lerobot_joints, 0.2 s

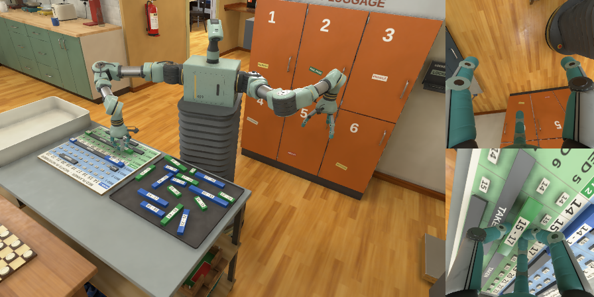R joints 92 81 -113 124 -127 87 -140, 328 -407 41, -2 0 -100, 94 -35 -2, 16, tips 0 -24 147, 6 10 141, -6 10 142. L joints 98 22 72 114 32 125 87, 182 581 256, 0 0 -100, 0 -100 0, 142, tips 0 82 147, 71 -41 147, -71 -41 147. Torso joints 354. Base. Camera 1433 314 904, -82 -13 -56, -20 98 6
{"right_j1.pos": 91.7, "right_j2.pos": 81.2, "right_j3.pos": -113.1, "right_j4.pos": 124.4, "right_j5.pos": -126.7, "right_j6.pos": 86.7, "right_j7.pos": -139.9, "right_grip.pos": 11, "right_thumb_x.pos": 0.0, "right_thumb_y.pos": -24.1, "right_thumb_z.pos": 146.7, "right_index_x.pos": 6.1, "right_index_y.pos": 10.0, "right_index_z.pos": 141.5, "right_middle_x.pos": -5.8, "right_middle_y.pos": 10.1, "right_middle_z.pos": 141.9, "left_j1.pos": 98.5, "left_j2.pos": 21.9, "left_j3.pos": 71.7, "left_j4.pos": 114.1, "left_j5.pos": 32.5, "left_j6.pos": 125.2, "left_j7.pos": 87.5, "left_grip.pos": 100, "left_thumb_x.pos": 0.0, "left_thumb_y.pos": 82.0, "left_thumb_z.pos": 146.6, "left_index_x.pos": 71.1, "left_index_y.pos": -41.0, "left_index_z.pos": 146.5, "left_middle_x.pos": -71.1, "left_middle_y.pos": -41.0, "left_middle_z.pos": 146.5, "t1.pos": 354.4, "forward.pos": 0.0, "left.pos": 0.0, "turn_left.pos": 0.0}

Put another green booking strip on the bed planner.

{"right_j1.pos": 91.3, "right_j2.pos": 81.2, "right_j3.pos": -113.2, "right_j4.pos": 124.4, "right_j5.pos": -126.9, "right_j6.pos": 86.2, "right_j7.pos": -139.7, "right_grip.pos": 1, "right_thumb_x.pos": 0.0, "right_thumb_y.pos": -23.1, "right_thumb_z.pos": 146.7, "right_index_x.pos": 5.1, "right_index_y.pos": 10.0, "right_index_z.pos": 141.5, "right_middle_x.pos": -4.8, "right_middle_y.pos": 10.1, "right_middle_z.pos": 141.8, "left_j1.pos": 98.5, "left_j2.pos": 22.0, "left_j3.pos": 71.7, "left_j4.pos": 114.1, "left_j5.pos": 32.5, "left_j6.pos": 125.2, "left_j7.pos": 87.5, "left_grip.pos": 100, "left_thumb_x.pos": 0.0, "left_thumb_y.pos": 82.0, "left_thumb_z.pos": 146.6, "left_index_x.pos": 71.1, "left_index_y.pos": -41.0, "left_index_z.pos": 146.5, "left_middle_x.pos": -71.1, "left_middle_y.pos": -41.0, "left_middle_z.pos": 146.5, "t1.pos": 354.4, "forward.pos": 0.0, "left.pos": -0.1, "turn_left.pos": 0.0}
